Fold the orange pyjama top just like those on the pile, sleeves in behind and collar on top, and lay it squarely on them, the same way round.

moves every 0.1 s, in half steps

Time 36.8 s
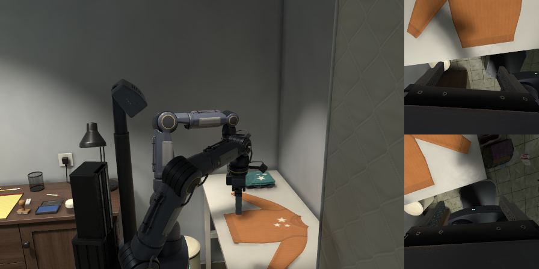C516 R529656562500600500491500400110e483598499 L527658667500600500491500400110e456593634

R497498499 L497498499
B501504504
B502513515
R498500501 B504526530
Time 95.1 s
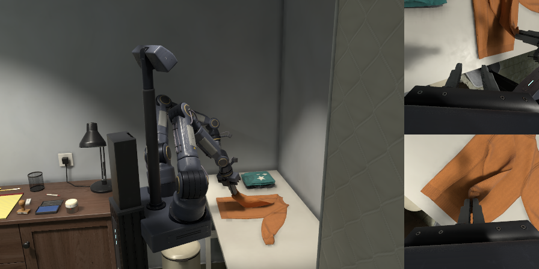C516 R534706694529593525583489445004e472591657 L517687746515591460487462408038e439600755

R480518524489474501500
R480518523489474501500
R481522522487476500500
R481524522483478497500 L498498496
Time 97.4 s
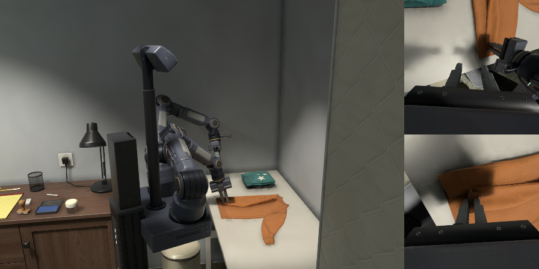C516 R524725706526597500597474502017e459619671 L517687746515591460487462408038e439600755

R489496496500500500518
R492496497
R494494496500500500504
R496480495
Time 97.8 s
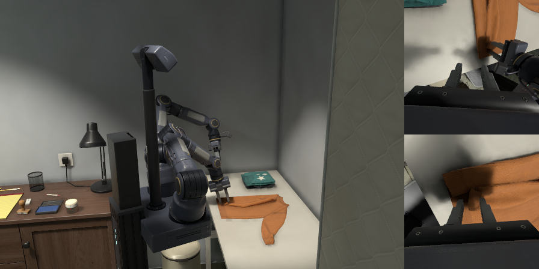C516 R522724705526597500597474502032e457618670 L517687746515591460487462408038e439600755

R496466495500500500503
R496456495
R499452494501500502500e500466485
R503450488502508504500e509462485
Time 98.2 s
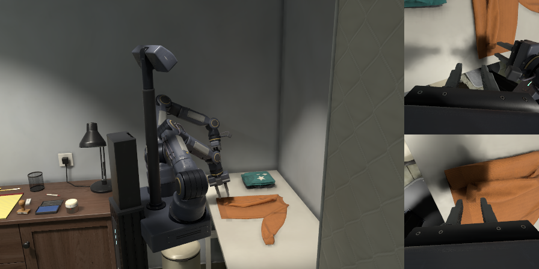C516 R522716705526597500597474502035e456613667 L517687746515591460487462408038e439600755

R506450484502516508503e514464487
R511448477501520511500
R518444472501518511500
R523442463501518513500
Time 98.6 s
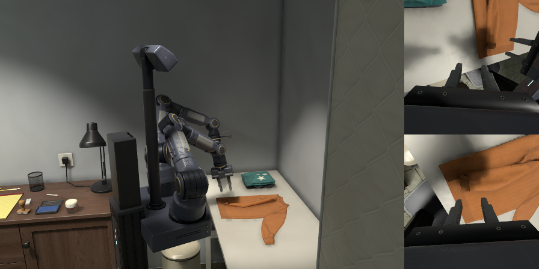C516 R525704700518598498598482488038e459605664 L517687746515591460487462408038e439600755

R524444462501518511500
R517462475501512506500
R504486489499504503503
hold
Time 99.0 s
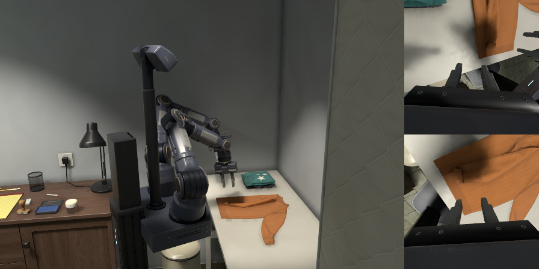C516 R528698696514599497597486482038e463599661 L517687746515591460487462408038e439600755

hold
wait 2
R499500498
R502504504504500500500
R505508511509500505500
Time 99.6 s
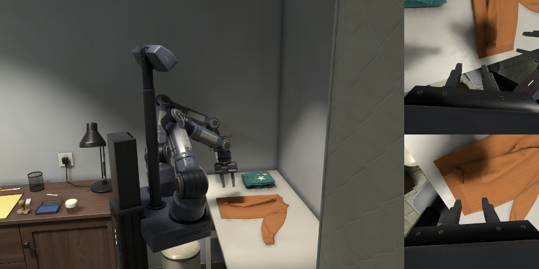C516 R528698696514599498597486482041e463599662 L517687746515591460487462408038e439600755

R508512518514500507500
R513516529521502508500
R519518537528504509500
R528516542535506508500e578478497
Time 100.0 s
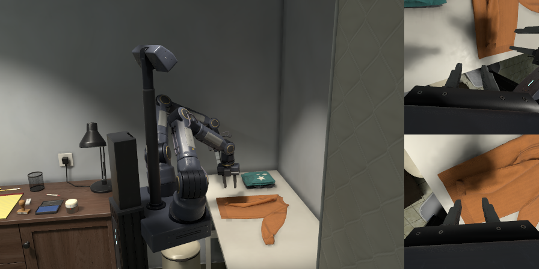C516 R530701701509599509598493479041e472597662 L517687746515591460487462408038e439600755

R540512543537510505500e589476492
R556504545541516503500e597478486
R572498537539522499500e604480481
R586492524537530494500e607482470
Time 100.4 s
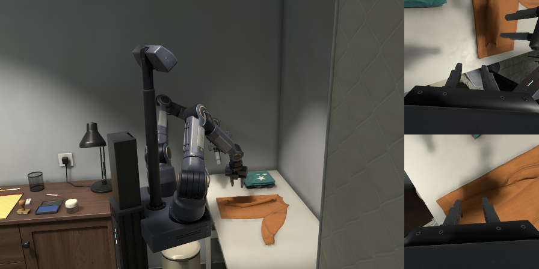C516 R542704712509592537595504468041e491593659 L517687746515591460487462408038e439600755

R603486508533538491500e611482460
R616484484526544490500e613486450
R621486457517548490500e609488441
R619490429508552490500e605490432
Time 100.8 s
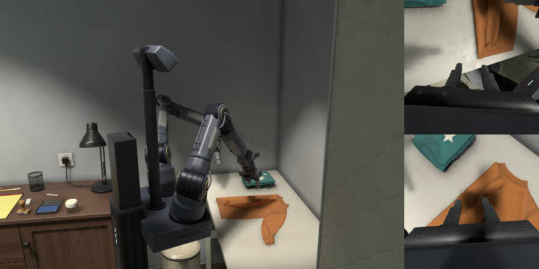C516 R565701709529583548581506442041e514589649 L517687746515591460487462408038e439600755

R610494403497554495500e596492422
R589500386488552503500e586494419
R570502375484550509500e577496414
R544506372482546517500e564500413
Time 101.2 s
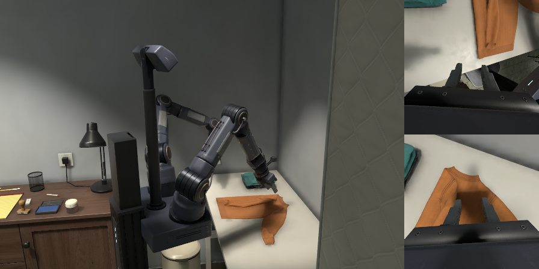C516 R584701687543585529554501416041e532588632 L517687746515591460487462408038e439600755

R523508373480542523500e556502412
R502508385480536529500
R488506398484532532500
R478502413489526534500
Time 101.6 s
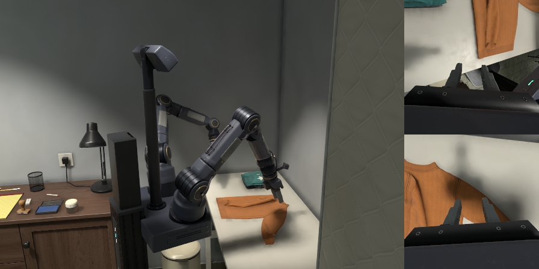C516 R586703663530595507529497404041e541588614 L517687746515591460487462408038e439600755

R471498427492522535500
R471496443495518531500e521510446
R474494459497514526500e517510455
R477494469498510521500
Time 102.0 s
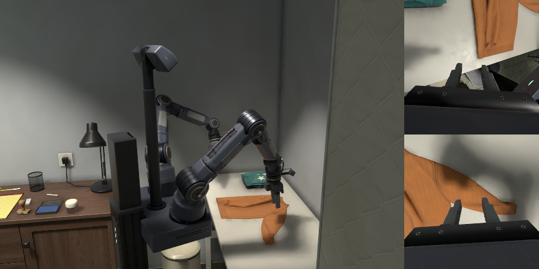C516 R580702650508600500516499401041e545589603 L517687746515591460487462408038e439600755

R481494478500508515500
R487496486501506511500
hold
R498498496
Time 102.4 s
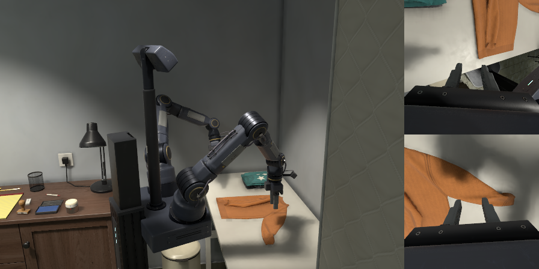C516 R578701647500600500512500401041e546589599 L517687746515591461487462408038e439600755

hold
hold
R503506507500498500500 L500502458505496502500
R510510517500496500500 L504506417509494505497
R512512521500494500500 L505510396511492506500
